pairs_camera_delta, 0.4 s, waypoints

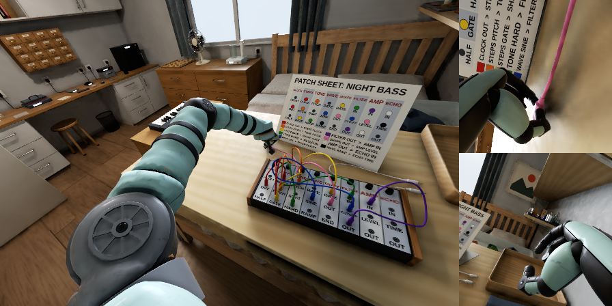R 530 104 124, 10 11 99, 52 -86 4, 13, tips 14 22 91, 14 57 91, 5 37 62. L 190 -35 818, -11 50 86, -80 47 -37, 2, tips 15 -27 91, 15 -47 92, 6 -37 54. Base. Head 50 34. Camera 1329, -14 -75 -64

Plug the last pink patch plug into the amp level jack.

R: position x=+0 y=+0 z=+0 grip=+1 thumb thumb_x=+0 thumb_y=+0 thumb_z=-1 index index_x=+0 index_y=+0 index_z=+0 middle middle_x=+0 middle_y=+0 middle_z=+0 | L: position x=+3 y=-32 z=-36 rotation rx=-0.7 ry=-3.9 rz=-3.2 grip=-2 thumb thumb_x=+1 thumb_y=-9 thumb_z=-4 index index_x=+1 index_y=+9 index_z=-5 middle middle_x=+0 middle_y=+0 middle_z=-1 | head pan=-0.1 tilt=+0.0
